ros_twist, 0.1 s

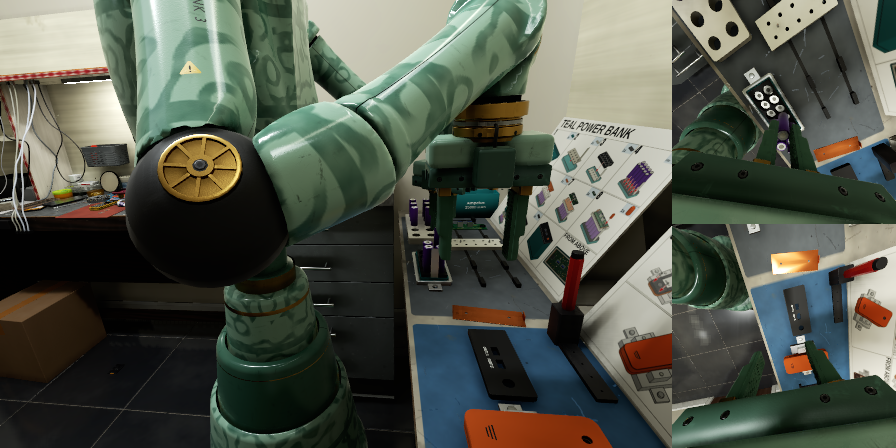R 315 -289 176, 0 0 -100, 99 -13 0, 57. L 356 -6 98, 0 0 -100, 62 -79 0, 17. Base. Camera 173 -648 338, -3 94 -33, 100 1 -6

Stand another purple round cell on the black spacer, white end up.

right_twist: {linear: {x: 0.000, y: 0.000, z: 0.000}, angular: {x: 0.00, y: 0.00, z: 0.00}}
right_gripper: {position: 0.057}
left_twist: {linear: {x: 0.001, y: -0.020, z: -0.020}, angular: {x: 0.02, y: 0.01, z: -0.04}}
left_gripper: {position: 0.007}
cmd_vel: {linear: {x: 0.000, y: 0.000}, angular: {z: 0.00}}
